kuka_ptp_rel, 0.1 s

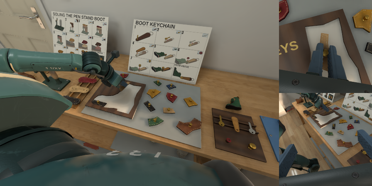R joints 71 108 -54 127 -15 63 -68, 300 -248 373, 20 91 -36, 98 -20 3, 110. L joints 66 88 -85 124 -120 43 32, 436 347 87, 55 -15 -82, -27 -96 -1, 10. Torso joints 397. Base. Head 32 47. Camera 97 42 504, 58 36 -73, 53 -85 0

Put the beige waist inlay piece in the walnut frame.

L: PTP_REL {A1 -0.56, A2 1.96, A3 0.10, A4 -0.45, A5 8.49, A6 -1.78, A7 -13.62}
L: GRIP(0.4)
